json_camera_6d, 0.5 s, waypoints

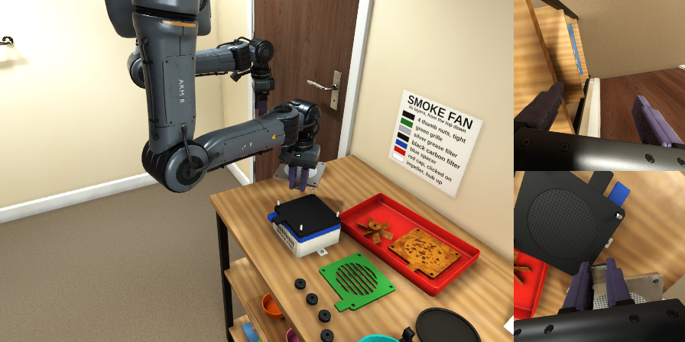R 114 37 977, 1 84 54, -94 -19 30, 21. L 12 -212 1242, 0 84 54, -12 -53 84, 94. Base. Camera 1482, 0 -84 -54
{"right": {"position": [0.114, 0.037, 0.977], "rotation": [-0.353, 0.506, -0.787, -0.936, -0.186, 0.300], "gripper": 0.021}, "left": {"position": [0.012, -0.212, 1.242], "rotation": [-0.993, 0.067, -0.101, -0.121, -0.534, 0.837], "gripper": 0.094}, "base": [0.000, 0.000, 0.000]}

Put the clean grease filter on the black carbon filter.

{"right": {"position": [0.072, 0.095, 0.887], "rotation": [-0.848, 0.289, -0.444, -0.530, -0.456, 0.715], "gripper": 0.000}, "left": {"position": [0.012, -0.212, 1.242], "rotation": [-0.993, 0.068, -0.101, -0.121, -0.535, 0.836], "gripper": 0.094}, "base": [0.000, 0.000, 0.000]}
